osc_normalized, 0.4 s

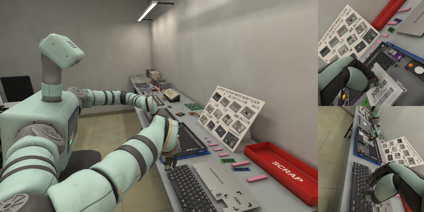R 450 -252 162, 0 1 -100, 57 82 1, 20, tips 13 23 104, 17 56 105, 3 55 105. L 558 105 91, 5 1 -100, -100 1 -5, 0, tips 12 -35 104, 17 -44 105, 2 -43 104. Base. Camera 312 -703 534, 22 92 -32, 97 -25 -3

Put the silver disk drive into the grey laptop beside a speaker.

[0.000, 0.004, 0.001, 0.000, 0.000, 0.000, 0.52, 0.000, 0.000, 0.000, 0.000, 0.000, 0.000, 0.000, 0.000, 0.000, 0.000, 0.004, 0.000, 0.000, 0.000, 0.000, 1.00, 0.000, 0.000, 0.000, 0.000, 0.000, 0.000, 0.000, 0.000, 0.000, -0.025, -0.158, 0.032]
